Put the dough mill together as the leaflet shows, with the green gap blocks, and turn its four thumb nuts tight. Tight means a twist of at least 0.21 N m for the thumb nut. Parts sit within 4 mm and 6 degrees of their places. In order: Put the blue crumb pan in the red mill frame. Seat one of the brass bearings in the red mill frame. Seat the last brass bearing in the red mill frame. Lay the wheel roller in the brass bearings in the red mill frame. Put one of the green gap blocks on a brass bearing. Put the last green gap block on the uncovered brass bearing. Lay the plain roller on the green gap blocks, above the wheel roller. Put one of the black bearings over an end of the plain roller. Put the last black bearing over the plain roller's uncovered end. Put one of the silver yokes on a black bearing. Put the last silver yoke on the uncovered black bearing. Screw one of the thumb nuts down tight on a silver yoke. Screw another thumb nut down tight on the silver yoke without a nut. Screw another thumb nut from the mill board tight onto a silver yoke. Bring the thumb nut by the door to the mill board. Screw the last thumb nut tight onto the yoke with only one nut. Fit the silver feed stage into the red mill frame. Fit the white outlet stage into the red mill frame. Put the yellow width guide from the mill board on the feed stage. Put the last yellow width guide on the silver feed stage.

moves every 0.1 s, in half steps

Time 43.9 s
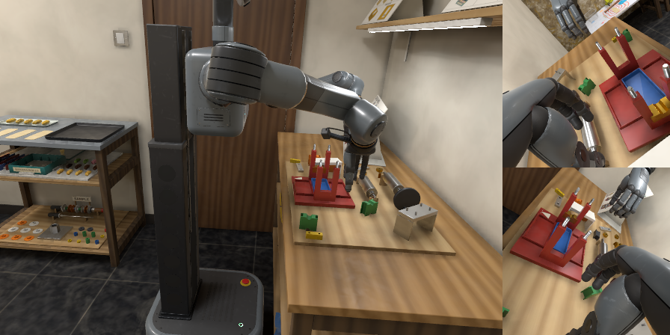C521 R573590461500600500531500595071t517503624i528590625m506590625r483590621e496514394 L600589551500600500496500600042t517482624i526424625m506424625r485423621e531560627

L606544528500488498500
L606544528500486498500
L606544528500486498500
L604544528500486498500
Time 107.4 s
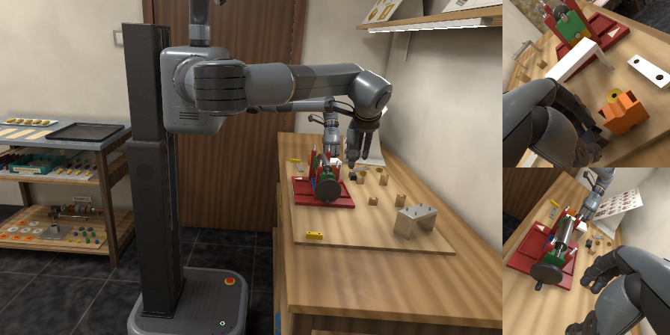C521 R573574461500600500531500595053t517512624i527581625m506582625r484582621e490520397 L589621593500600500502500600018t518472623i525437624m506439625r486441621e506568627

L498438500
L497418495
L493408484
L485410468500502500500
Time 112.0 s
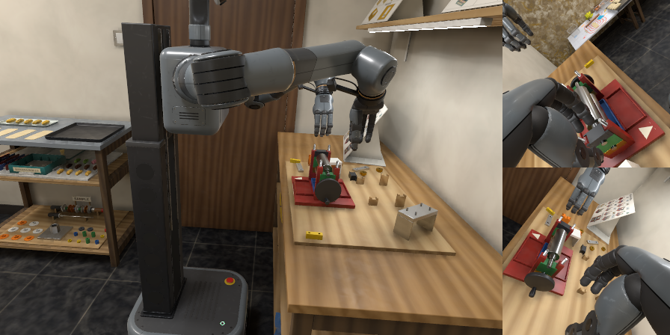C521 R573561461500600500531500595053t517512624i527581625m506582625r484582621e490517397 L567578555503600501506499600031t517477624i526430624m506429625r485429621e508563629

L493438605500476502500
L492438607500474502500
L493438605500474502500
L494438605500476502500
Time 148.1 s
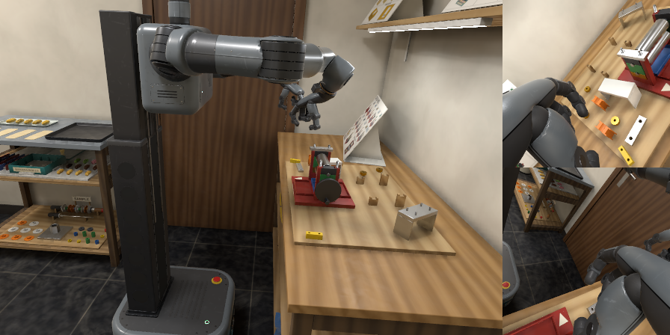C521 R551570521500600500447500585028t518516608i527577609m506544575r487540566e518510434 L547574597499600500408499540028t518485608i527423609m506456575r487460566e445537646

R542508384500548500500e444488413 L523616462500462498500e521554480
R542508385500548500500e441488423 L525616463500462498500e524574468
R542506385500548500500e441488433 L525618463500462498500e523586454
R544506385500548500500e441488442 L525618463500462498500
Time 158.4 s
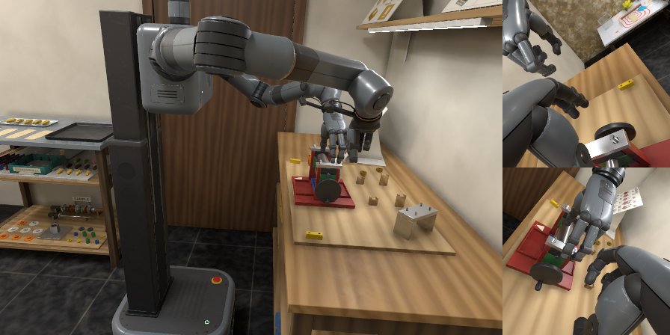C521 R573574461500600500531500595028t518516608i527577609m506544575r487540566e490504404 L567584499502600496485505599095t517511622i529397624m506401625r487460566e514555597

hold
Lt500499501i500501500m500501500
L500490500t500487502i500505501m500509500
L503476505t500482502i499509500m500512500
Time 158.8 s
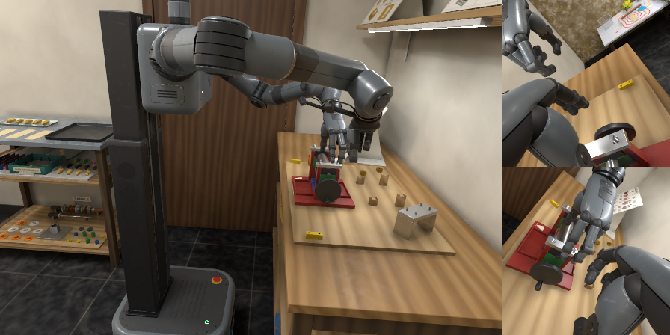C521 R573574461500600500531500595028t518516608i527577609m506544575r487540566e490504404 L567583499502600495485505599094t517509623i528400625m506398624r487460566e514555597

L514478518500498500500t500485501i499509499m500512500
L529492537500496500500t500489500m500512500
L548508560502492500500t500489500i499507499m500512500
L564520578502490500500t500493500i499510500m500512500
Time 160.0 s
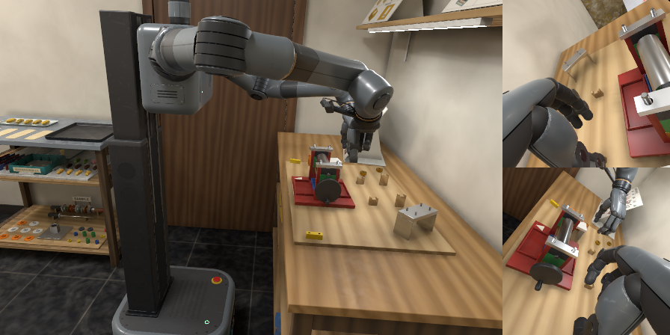C521 R573574461500600500531500595028t518516608i527577609m506544575r487540566e490504404 L599595550500600498466502594043t517482624i526422625m506423624r487459566e512549611

L520528619502490500500t500503500r500501501
L512528622502490500500i500498500
L510530617502488500500m500499500
L509536615502488500500
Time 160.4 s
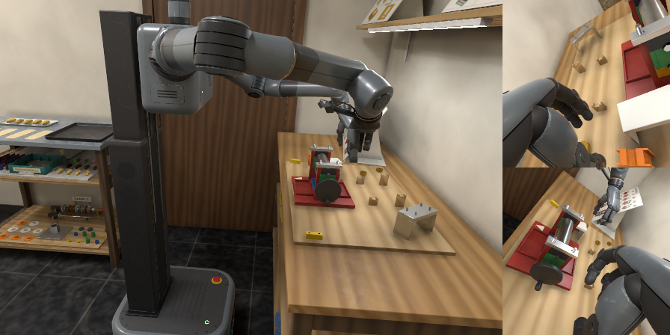C521 R573574461500600500531500595028t518516608i527577609m506544575r487540566e490504404 L602601576500600499459501591047t517485624i526422625m506421624r487460567e508548617

L508554592502492500500
L504574562502494498500
L503574531
L502556511
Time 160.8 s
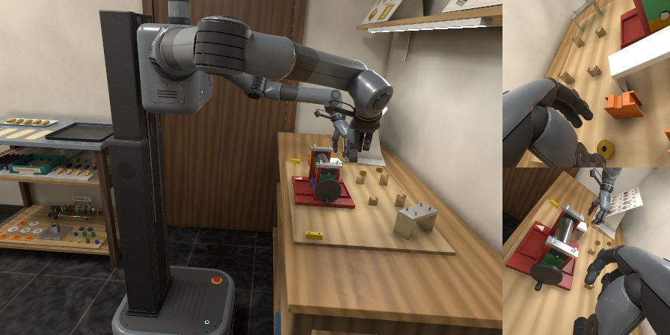C521 R573574461500600500531500595028t518516608i527577609m506544575r487540566e490504404 L603615591500600500455500589047t517485624i526421625m506421624r487460567e508549615

L500532500
hold
hold
hold
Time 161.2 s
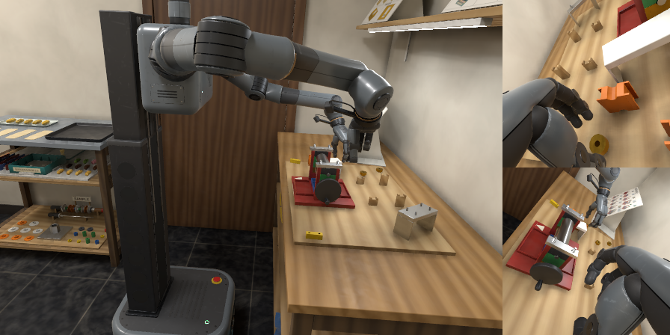C521 R573574461500600500531500595028t518516608i527577609m506544575r487540566e490504404 L603619591500600500455500589047t517485624i526421625m506421624r487460567e509550613

hold
L502512500t500496500i500503500m500503500
L502524502t500494500i500505500m500505500
L502530500
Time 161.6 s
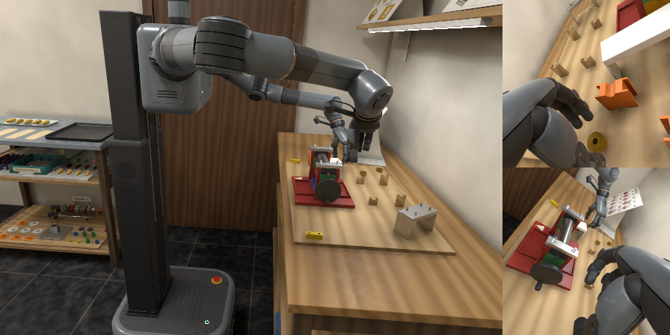C521 R573574461500600500531500595028t518516608i527577609m506544575r487540566e490504404 L603622591500600500455500589042t517482624i526424625m506424624r487460567e510550612

L502530500t500495500i500505500m500505500
L500522500t500496500i500505500m500505500
L500514500t500496500i500505500m500505500
Lt500496500i500505500m500505500
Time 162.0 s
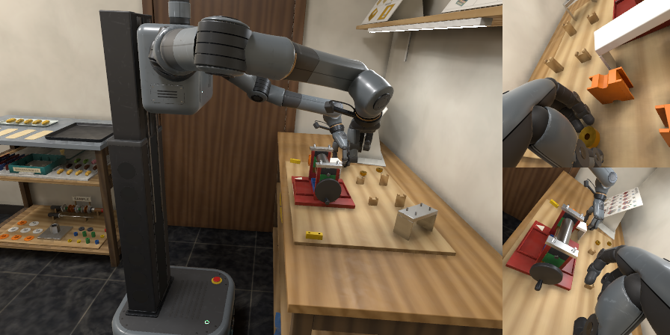C521 R573574461500600500531500595028t518516608i527577609m506544575r487540566e490504404 L604627591500600500455500589030t517477624i526430625m506430624r487460567e512550608

Lt500495500i500505500m500505500
Lt500495500i500505500m500505500
Lt500495500i499505500m500505500
Lt500500499i500501500m500505500
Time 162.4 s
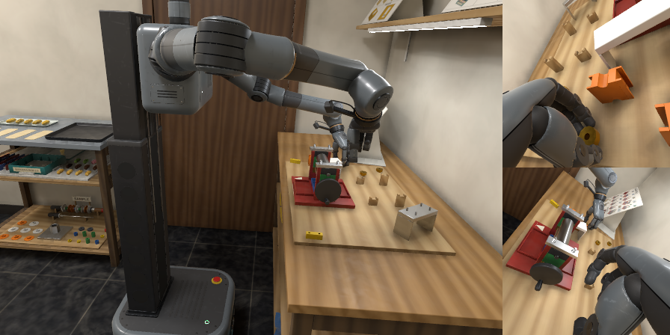C521 R573574461500600500531500595028t518516608i527577609m506544575r487540566e490504404 L604626591500600500455500589022t517474624i525435625m506435625r487460567e512550608

Lt501488497i500506498m500504498r500499499
Lt502475492i499511496m500509496r500500497
Lt504466487i499516494m500513493
L500496500t504468487r500500497
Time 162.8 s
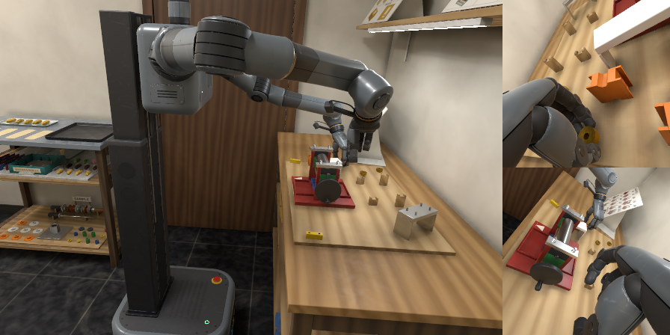C521 R573574461500600500531500595028t518516608i527577609m506544575r487540566e490504404 L604627591500600500455500589018t516471623i525436624m506436624r487460564e512550608

L500488500t504468487i499516494m500514493r500500497
L500476500t504469488r500500497
L498464498r500500497e492492527
L497442495
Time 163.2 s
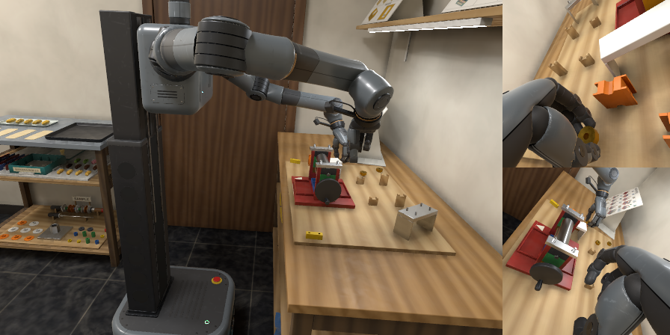C521 R573574461500600500531500595028t518516608i527577609m506544575r487540566e490504404 L603621591500600500455500589018t516471623i525436624m506436624r487460561e510550612

L494420490r500500497
L484408472
L474406453
L462420434500502502500t506469488r500499499
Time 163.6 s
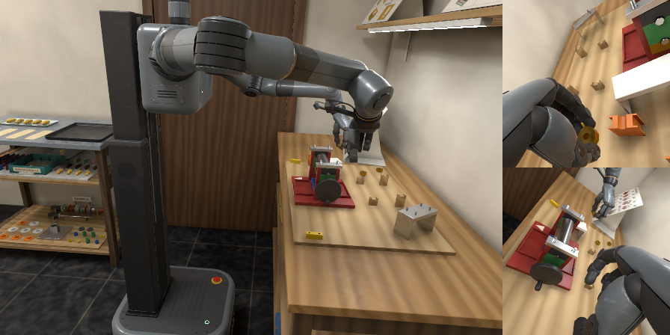C521 R573574461500600500531500595028t518516608i527577609m506544575r487540566e490504404 L600602584501600500454500589018t516471623i525436624m506436624r487460558e504548621

L455434418
L453448409
L451456409t505469487m500514494r500499499
L449458407
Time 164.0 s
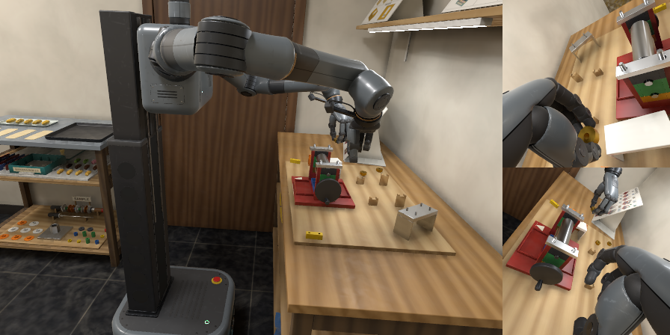C521 R573574461500600500531500595028t518516608i527577609m506544575r487540566e490504404 L589590565500600500455500589018t517471623i525436624m506437624r487458557e500548625

L449458407
L450458411
L455462418500500502500
L464474432
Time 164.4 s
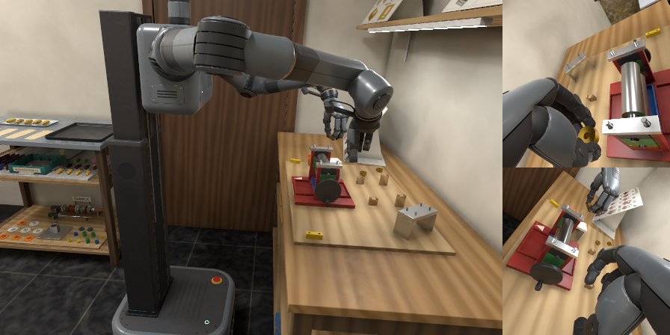C521 R573574461500600500531500595028t518516608i527577609m506544575r487540566e490504404 L579582547500600500454500589018t517471623i525436624m506436624r487458557e500549624

L474490451
L485510474
L494522490
L498518498
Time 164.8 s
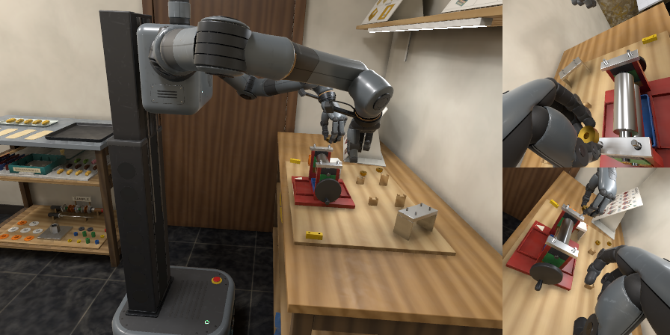C521 R573574461500600500531500595028t518516608i527577609m506544575r487540566e490504404 L576584542500600500454500589018t517471623i525436624m506436624r487458557e501551622

L500506500
hold
hold
L502500502498500500500
L501502504496500501500
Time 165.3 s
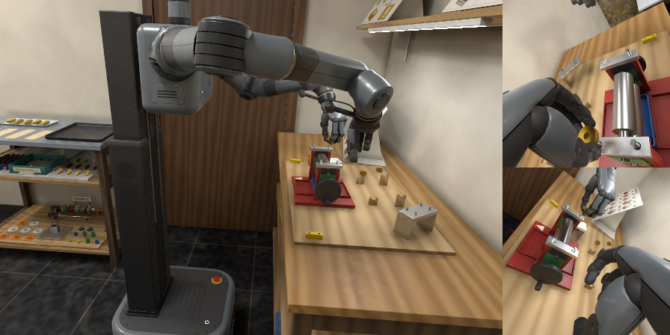C521 R573574461500600500531500595028t518516608i527577609m506544575r487540566e490504404 L576584542500600500454500589018t517471623i525436624m506436624r487458557e500552622

L501506504
L500508502
L498510500
L498512498
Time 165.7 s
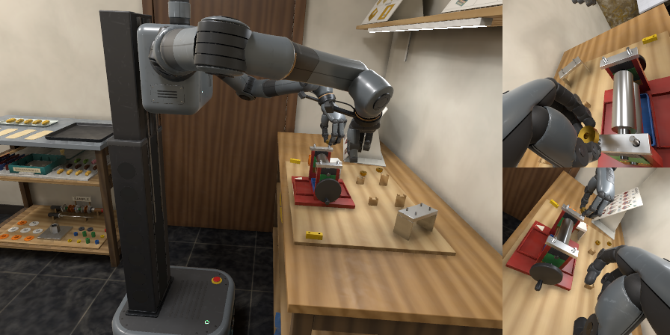C521 R573574461500600500531500595028t518516608i527577609m506544575r487540566e490504404 L576586542499600498454501589018t517471623i525436624m506436624r487458557e500552622

L500514500
L500516500500504500500
L500510500500524500500
L500504502500546500500
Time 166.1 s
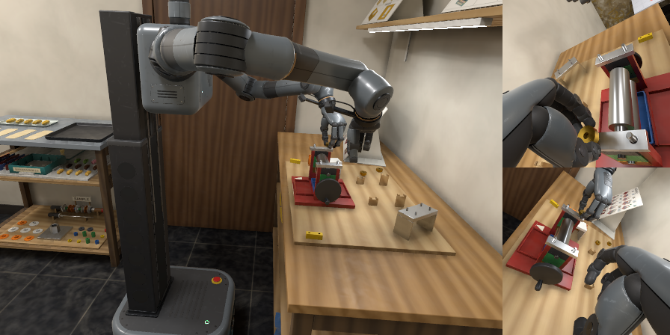C521 R573574461500600500531500595028t518516608i527577609m506544575r487540566e490504404 L577588542499600498461501592018t517470623i525436624m506436624r487458557e500552621

L500502502500566500500
L500502500500572500500
L500500500500548500500
L500500500500518500500
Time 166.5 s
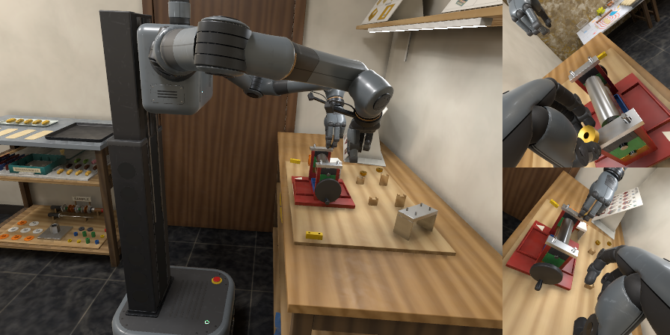C521 R573574461500600500531500595028t518516608i527577609m506544575r487540566e490504404 L577589542499600498504502600018t517470623i525436624m506436624r487458557e508548617

hold
hold
L498500500502500498500t503477492i499513496m500511495r500499500
L500498498t501492498i500505499m500504499
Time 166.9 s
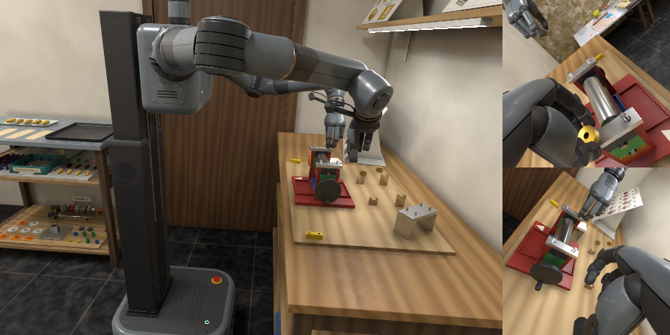C521 R573574461500600500531500595028t518516608i527577609m506544575r487540566e490504404 L577589542499600499505501600018t517471623i525436624m506436624r487458557e508548616

L505498487502500498500t500501500i500499500m500499500r500501500
L512498476t500501500i500499500r500501500
L522498474t500500499i500497500m500497500
L530498484t500497499i500496500m500496500
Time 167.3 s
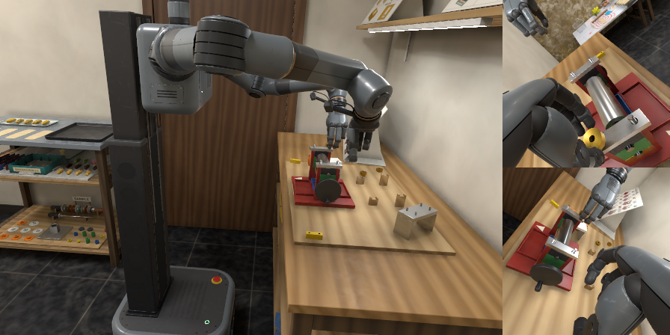C521 R573574462500600500531500595028t518516608i527577609m506544575r487540566e490504404 L579588540500600500505500600028t518480624i525434624m506435624r487458557e511547613

R501502496 L523498516t500496499i500496500
L508498545t500496499i500498500m500498500
R498498502 L488498544t499500500m500499500r500501503
L473498521m500499500r500501505
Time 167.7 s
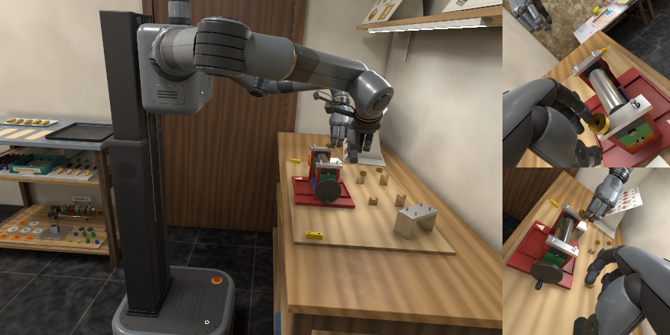C521 R573574461500600500531500595028t518516608i527577609m506544575r487540566e489504404 L581588544500600500505500600030t517475623i526425625m506432624r487459557e510547615

R500498502 L463502508r500501505
R500498502 L463502508t500501500i499510498
L463502510i499511498m500501500r500500502
L463502508i499509498m500506499r500500501
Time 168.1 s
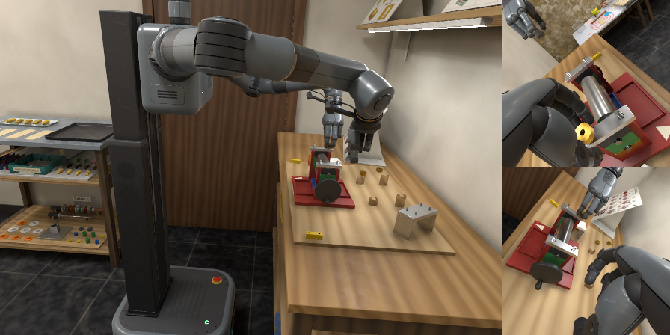C521 R573574460500600500532500595028t518516608i527577609m506544575r487540566e490504404 L575588545500600500505500600032t517476623i526431624m506423626r487460562e506548619

L476502480i500503500m500510498
L492502453i500498501m500511498
L511500459m500507498
R501502496 L526500483m500501500r500500502
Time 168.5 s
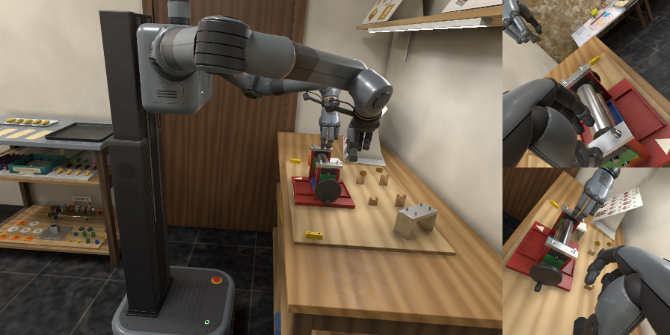C521 R573574462500600500531500595028t518516608i527577609m506544575r487540566e490504404 L572588539500600500505500600027t517476623i525432624m506433624r487460563e506549617

L533498497i500498500m500498500r500500503
R498500500 L535498500t497498500i500499500m500497501
R500500498 L539498492
L535500492t495493499
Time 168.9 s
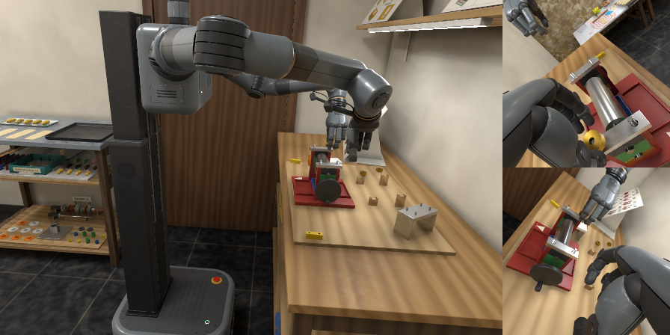C521 R573573462500600500531500595028t518516608i527577609m506544575r487540566e490504404 L579588539500600500505500600034t518482624i526431624m506431624r487460566e511548613

L523500517t497492499
L505498548t499494499
R497498503 L487498546t501499500
R498498508 L472498523t502501500
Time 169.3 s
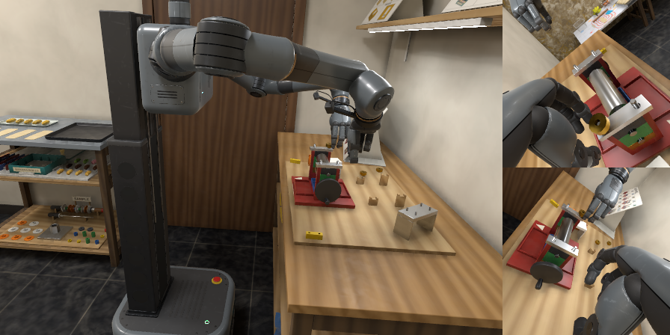C521 R573574460500600500531500595028t518516608i527577609m506544575r487540566e489504404 L581588544500600500505500600029t515474623i526425625m506431625r487460566e510547615

L463502508t501502501e477500528
L463502508i499510499
R500498502 L463502510i499511498
L464504506i499509499
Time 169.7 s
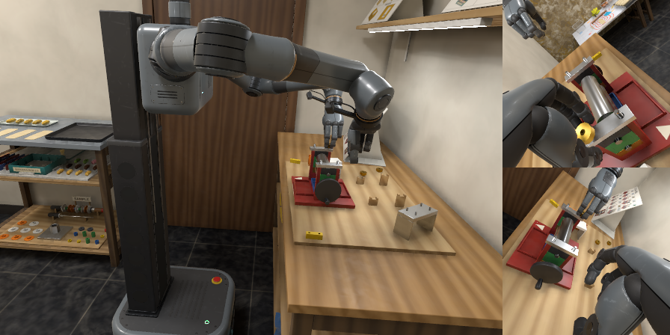C521 R573574460500600500532500595028t518516608i527577609m506544575r487540566e490504404 L575588545501600500505500600033t516476624i526430625m506423626r487460566e506547620

R499496506 L476504480i500503500m500510498
R499498504 L492502455i500498500m500511497
L511500459m500507498
R501502494 L527500481m500500499r500500501
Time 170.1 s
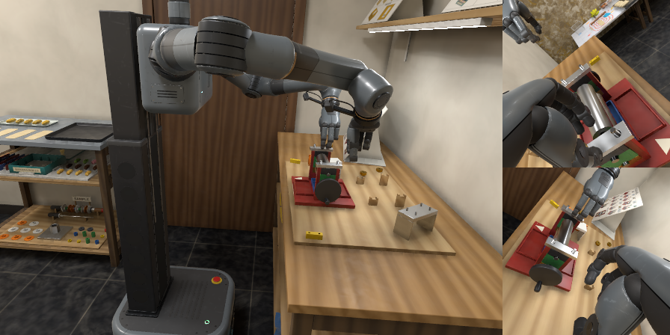C521 R573574462500600500531500595028t518516608i527577609m506544575r487540566e490504404 L572589539500600500505500600027t516476624i525432624m506433624r487460566e507549618

L531500497i500498501m500497501
R498500500 L535498498
L539500492t495495499
R503502497 L535500492t495493498
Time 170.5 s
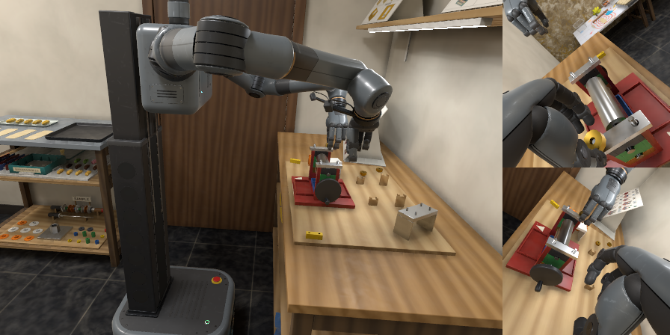C521 R573574462500600500531500595028t518516608i527577609m506544575r487540566e490504404 L579589539500600500505500600035t518482625i526430625m506431625r487460567e511547613

R501502494 L523500517t497492498
L505498548t500496499
L486498546t501500500
R498496508 L472498523t502501501
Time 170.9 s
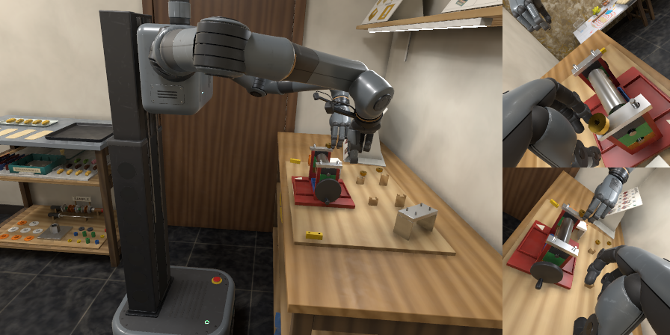C521 R573574460500600500531500595028t518516608i527577609m506544575r487540566e489504404 L581588544500600500505500600030t515475623i526425626m506430625r487460567e510547615

L465502509i499506499
R500500502 L463502508t501501500i499510498
L463502508i499512498
R499498504 L464502506i499510498m500506499
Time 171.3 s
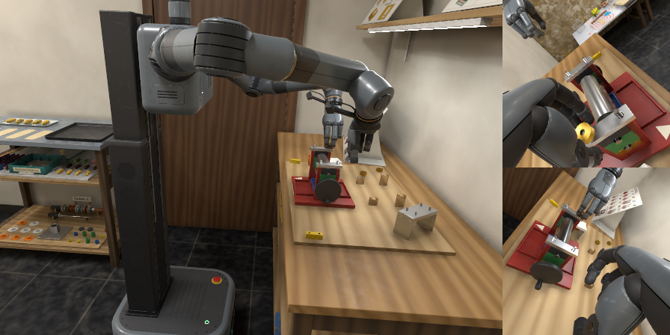C521 R573574460500600500532500595028t518516608i527577609m506544575r487540566e490504404 L575588545500600500505500600032t517476623i526431624m506423626r487460567e506548620

L474502480i500504499m500510498
L490502455i500498500m500511497
L511502459i500496501m500507498
R501502496 L528500484m500499500
